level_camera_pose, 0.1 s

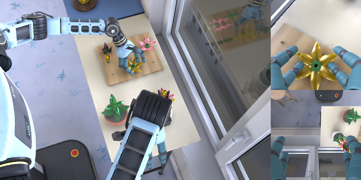R 36 808 233, 0 100 0, -32 0 95, 112, tips 19 -66 131, 19 66 131, -19 66 131, -19 -66 131. L 3 1222 699, 44 82 -37, -65 0 -76, 67, tips 19 42 131, 19 -42 131, -19 -32 131, -19 33 131. Base. Camera 1263, 0 90 43, 100 0 0
R509702308500600500468500595112t500500500i500500500m500500500r500500500 L501806425544582463435500424067t500500500i500500500m500500500r500500500 B500500500

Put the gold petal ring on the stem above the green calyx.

L501797424544582463435500424068m500511498r500489498
